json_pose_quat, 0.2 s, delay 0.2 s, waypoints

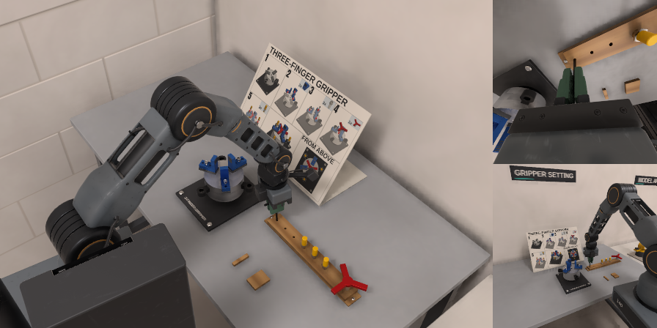R 112 -477 78, -3 -6 -100, -99 11 2, 5. Base. Camera -637 24 1162, 61 -34 -72, -49 -87 -1
{"arm": {"position": [0.112, -0.477, 0.078], "rotation": [0.031, 0.665, -0.746, 0.012], "gripper": 0.005}, "base": [0.000, 0.000, 0.000]}

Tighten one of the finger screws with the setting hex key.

{"arm": {"position": [0.113, -0.476, 0.095], "gripper": 0.000}}
